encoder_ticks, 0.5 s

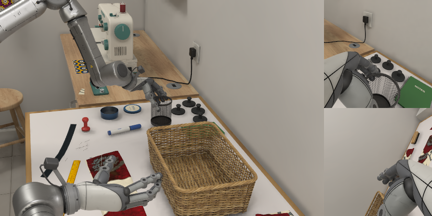R joints -12 52 33 125 -115 36 -80, 525 -404 264, 70 71 5, 71 -69 -16, 104, tips 9 -10 133, 25 112 135, 7 113 135, -11 113 131. L joints 117 44 -147 108 35 -48 -162, 773 206 117, 57 -32 -76, -49 -87 0, 73, tips 11 -6 134, 25 -94 135, 6 -96 135, -11 -92 131. Torso joints 578. Camera 342 -1185 820, 27 85 -45, 96 -28 4
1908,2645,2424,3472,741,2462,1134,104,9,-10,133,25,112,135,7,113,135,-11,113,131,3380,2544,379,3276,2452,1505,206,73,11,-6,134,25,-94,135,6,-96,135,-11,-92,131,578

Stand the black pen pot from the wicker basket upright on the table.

1908,2645,2424,3472,741,2461,1134,104,9,-10,133,25,112,135,7,113,135,-11,113,131,3364,2543,380,3271,2440,1499,215,58,11,-31,132,24,-81,135,6,-89,135,-11,-89,131,578
